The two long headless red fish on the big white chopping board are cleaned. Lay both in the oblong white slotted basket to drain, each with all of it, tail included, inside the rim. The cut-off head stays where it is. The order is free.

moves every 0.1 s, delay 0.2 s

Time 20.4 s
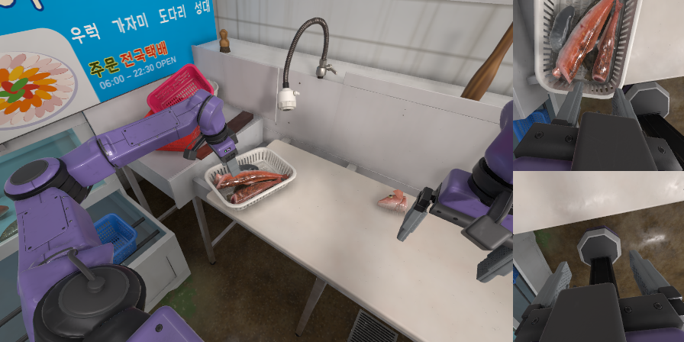C543 R571587294500600500579500439094e602530216 L483623384520597514555501416048e407582324

done
